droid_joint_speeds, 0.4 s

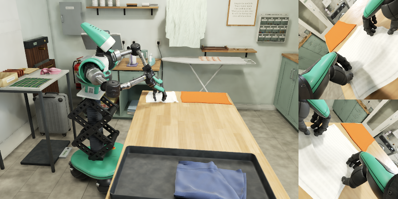R joints 83 49 -78 109 56 -64 41, 544 -104 163, -1 -1 -100, 92 38 -1, 43, tips 15 19 124, 21 78 126, 4 76 126, -13 75 122, -28 76 109. L joints 117 41 -117 114 59 -55 75, 521 78 162, -1 0 -100, -98 20 1, 11, tips 15 -33 123, 21 -58 125, 5 -61 125, -13 -55 122, -28 -57 109. Torso joints 219. Base. Camera 661 -1931 879, -10 93 -37, 99 11 0

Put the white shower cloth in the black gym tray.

[0.00, 0.00, 0.00, 0.00, 0.00, 0.00, 0.00, 0.56, 0.000, 0.000, 0.000, -0.001, -0.009, -0.002, 0.000, 0.000, 0.000, 0.000, 0.000, 0.000, 0.000, 0.000, 0.000, 0.05, 0.03, 0.03, 0.05, 0.04, -0.05, -0.02, 0.76, 0.000, 0.015, 0.003, 0.000, -0.028, 0.000, 0.000, -0.019, 0.001, 0.000, -0.032, 0.000, -0.003, -0.030, 0.000, 0.000, 0.000, 0.000, 0.000]
